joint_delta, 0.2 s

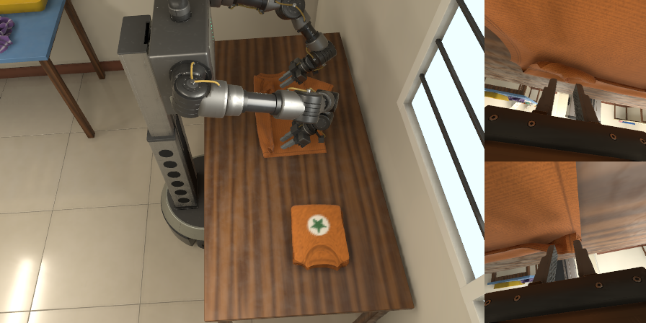R joints 74 -1 -128 58 -73 44 -34, 388 -117 54, -70 0 -71, 0 -100 0, 28. L joints 77 4 -139 54 -75 53 -48, 417 212 68, -73 0 -69, 0 -100 0, 28. Torso joints 837. Base. Camera 224 -1057 1427, -1 53 -85, 100 -5 -4

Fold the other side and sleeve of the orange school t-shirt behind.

R528544556584514406557500 L534564593598513377566500 B500500500
